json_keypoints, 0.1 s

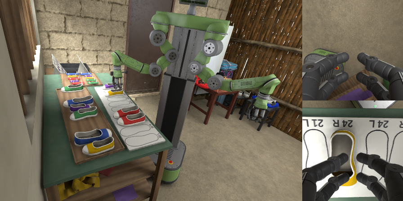R 193 -444 872, 0 5 -100, 61 79 4, 12, tips 19 -14 146, 18 14 147, -18 13 146, -18 -13 146. L 199 564 930, 0 1 -100, 96 27 0, 12, tips 18 15 147, 18 -14 147, -18 -14 147, -18 14 147. Base. Camera 1307 214 1420, -85 -27 -44, -36 92 13
{"right": {"points": [193.9, -449.8, 992.3, 183.6, -456.3, 871.9, 203.1, -431.1, 873.1], "thumb": [18.8, -13.7, 146.3], "index": [18.4, 14.2, 146.8], "middle": [-18.4, 13.4, 146.2], "ring": [-18.4, -13.5, 146.4]}, "left": {"points": [199.7, 563.2, 1050.0, 215.1, 568.2, 930.0, 183.9, 559.5, 930.0], "thumb": [18.4, 14.6, 146.8], "index": [18.4, -13.8, 146.6], "middle": [-18.4, -14.2, 146.7], "ring": [-18.4, 14.2, 146.7]}, "base": [0.0, 0.0, 0.000]}

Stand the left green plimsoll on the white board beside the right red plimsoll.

{"right": {"points": [198.7, -465.5, 1006.4, 189.1, -476.6, 886.2, 208.7, -451.3, 886.6], "thumb": [18.8, -13.7, 146.2], "index": [18.4, 14.1, 146.9], "middle": [-18.4, 13.9, 146.4], "ring": [-18.4, -13.5, 146.3]}, "left": {"points": [199.6, 563.7, 1049.8, 215.2, 568.6, 929.8, 183.5, 559.8, 929.8], "index": [18.4, -14.1, 146.8], "middle": [-18.4, -14.5, 146.8], "ring": [-18.4, 14.6, 146.8]}, "base": [0.1, 0.1, 0.000]}
